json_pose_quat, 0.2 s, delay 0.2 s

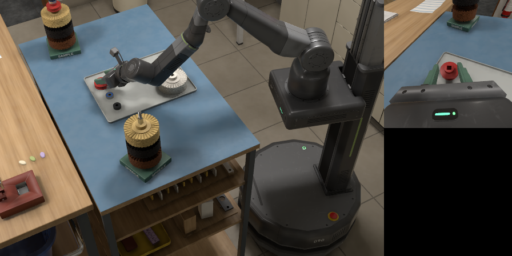R 809 -165 54, 60 -58 -55, -70 -72 0, 46. Base. Camera 730 1383 1428, -11 -66 -74, -98 18 -2
{"arm": {"position": [0.809, -0.165, 0.054], "rotation": [0.178, 0.814, -0.332, 0.441], "gripper": 0.046}, "base": [0.000, 0.000, 0.000]}

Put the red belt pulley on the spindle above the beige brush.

{"arm": {"position": [0.818, -0.174, 0.037]}}
